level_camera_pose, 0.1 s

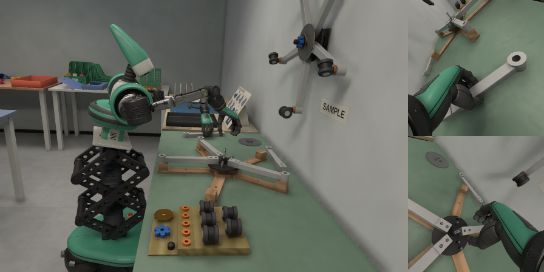R 129 383 1242, 1 100 0, 90 -1 43, 44, tips 15 17 124, 21 76 126, 4 76 125, -13 77 122, -27 79 109. L 31 572 1788, 0 100 0, -22 0 98, 25, tips 16 -27 124, 20 -67 125, 4 -67 125, -13 -67 121, -28 -66 109. Base. Camera 590, 2 31 95, 100 -6 0
R532596560501600500590499543044t500500500i500500500m500500500r500500500l500500500 L508643697500600500478500598025t500500500i500500500m500500500r500500500l500500500 B500500500

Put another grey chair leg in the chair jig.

L508641697500600500478500598010t501478493i500512496m500505498r500503499l500501500
